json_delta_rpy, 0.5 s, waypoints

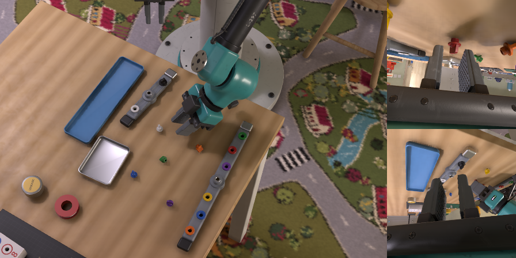R 506 -152 138, 41 5 -91, -18 98 -3, 20. L 740 -50 32, 29 -59 -75, 89 45 0, 25. Camera 1473 47 1301, -50 -5 -87, -13 99 2

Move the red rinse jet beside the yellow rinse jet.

{"right": {"position": {"x": 0.3, "y": 1.0, "z": 0.3}, "rotation": {"roll": 0.1, "pitch": 0.3, "yaw": -0.5}}, "left": {"grip": 0.00}}
